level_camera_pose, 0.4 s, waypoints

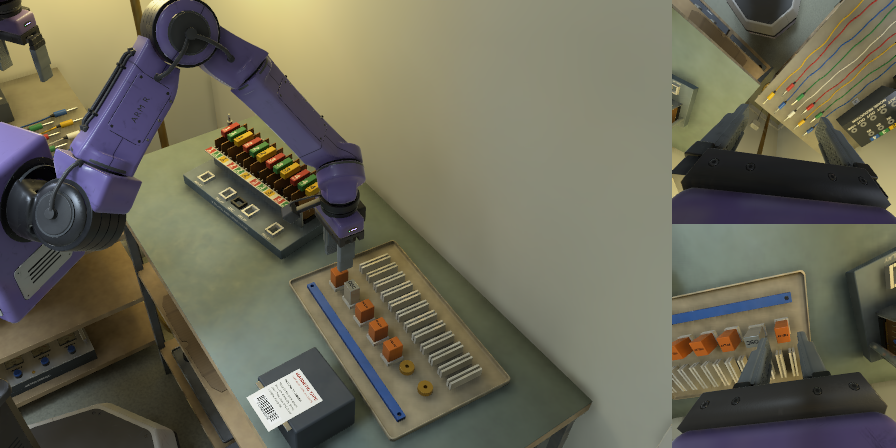R 7 933 889, 0 100 0, -48 0 88, 38. L -628 752 1237, 0 100 0, -92 0 40, 94. Base. Camera 1018, 0 69 72, 100 0 0
R502733472500600500452500588038 L343688559500600500408500540094 B500500500

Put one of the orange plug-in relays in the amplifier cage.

R502745472500600500452500588038
